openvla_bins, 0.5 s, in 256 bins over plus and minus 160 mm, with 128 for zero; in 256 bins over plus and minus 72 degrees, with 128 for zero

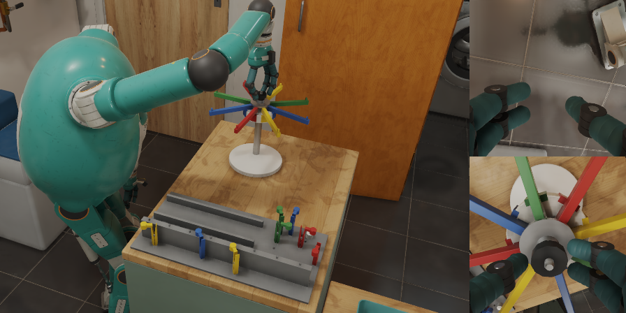R 77 -188 1434, 3 84 54, 66 -42 62, 33, tips 0 -26 145, 12 25 146, -12 25 147. L -467 204 2186, -11 85 51, -17 49 -85, 30, tips 0 24 146, 12 -23 147, -12 -23 147. Base. Camera 1829, 5 -81 -58

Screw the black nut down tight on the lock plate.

129 128 128 132 125 133 69 128 128 128 128 128 128 128 128 128 128 128 128 128 128 128 62 128 128 128 128 128 128 128 128 128 128 128 128
